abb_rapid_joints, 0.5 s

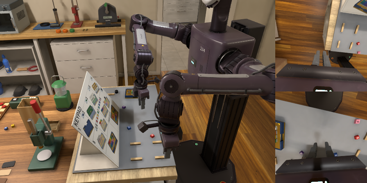R joints 105 20 -109 106 -73 9 171, 421 -39 88, 0 0 -100, -8 100 0, 26. L joints 141 63 -139 103 -84 20 -69, 450 387 190, 0 0 -100, -18 -98 0, 10. Torso joints 685. Base. Camera 668 855 800, -20 -81 -56, -96 26 -3
T_ROB_R: MoveAbsJ [104.7,19.7,-109.0,106.3,-72.9,9.4,170.9], vmax, fine, tool0;
T_ROB_R: g_MoveTo 25.8;
T_ROB_L: MoveAbsJ [141.2,63.3,-138.7,102.9,-84.2,19.6,-68.8], vmax, fine, tool0;
T_ROB_L: g_MoveTo 9.6;
Set_torso [684.5];
Set_base [0.0,0.0,0.0];

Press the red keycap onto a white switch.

T_ROB_R: MoveAbsJ [102.7,-5.1,-107.8,86.0,-71.9,13.7,162.5], vmax, fine, tool0;
T_ROB_L: MoveAbsJ [141.1,63.1,-138.7,103.0,-84.1,19.4,-68.5], vmax, fine, tool0;
T_ROB_L: g_MoveTo 9.8;
